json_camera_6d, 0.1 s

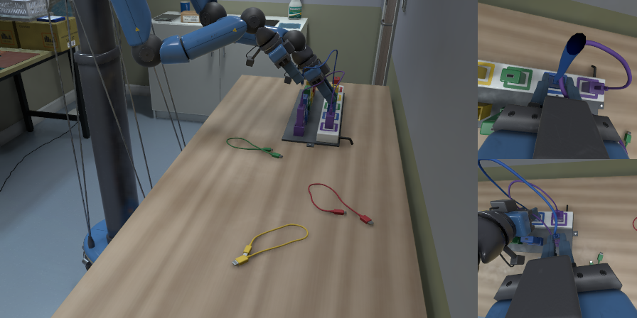R 184 -252 1359, 64 69 35, -3 47 -88, 12. L 312 -210 1479, 59 77 23, -26 45 -86, 34. Base. Camera 1478, 0 -88 -48
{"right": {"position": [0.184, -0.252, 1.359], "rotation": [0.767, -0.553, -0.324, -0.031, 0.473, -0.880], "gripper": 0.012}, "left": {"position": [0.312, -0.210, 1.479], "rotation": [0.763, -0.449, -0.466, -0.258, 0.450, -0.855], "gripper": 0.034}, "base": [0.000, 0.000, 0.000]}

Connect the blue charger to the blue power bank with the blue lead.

{"right": {"position": [0.184, -0.252, 1.359], "rotation": [0.768, -0.553, -0.324, -0.031, 0.473, -0.880], "gripper": 0.000}, "left": {"position": [0.310, -0.211, 1.479], "rotation": [0.763, -0.448, -0.466, -0.258, 0.450, -0.855], "gripper": 0.034}, "base": [0.000, 0.000, 0.000]}
